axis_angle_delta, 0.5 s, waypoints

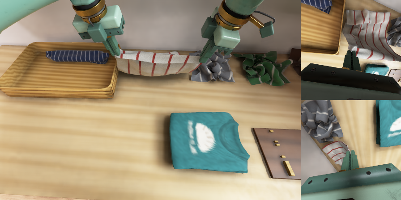R 566 -139 949, 16 16 -97, -99 5 -15, 2. L 571 131 959, 18 -17 -97, -1 -99 17, 3. Base. Head 3 54. Camera 194 4 1237, 58 3 -81, 5 -100 0

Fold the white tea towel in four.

right position: 0.0 0.1 -0.8; rotation: 0.67 -0.33 0.67 0.4; gripper: 0.0
left position: 0.3 0.1 -0.1; rotation: -0.17 0.23 0.96 0.2; gripper: 0.6
base: 0.0 0.0 -0.1
head: 0.2 -0.1
